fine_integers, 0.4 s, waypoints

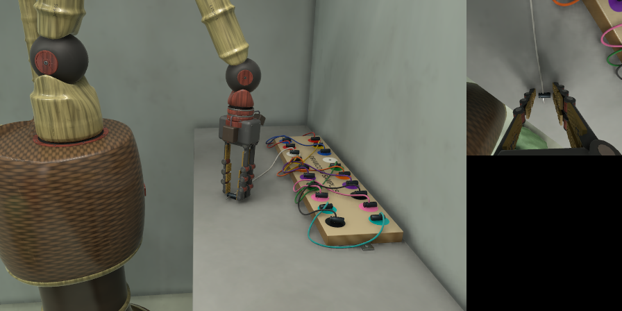R 396 -224 25, -9 -6 -99, 52 -85 0, 40. Base. Camera 56 -1056 475, 35 86 -37, 93 -37 0
39557,-22446,2547,29921,8455,-1653,3952,0,0,0

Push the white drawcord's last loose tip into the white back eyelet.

39557,-22446,2547,29919,8454,-1666,2655,15,52,3
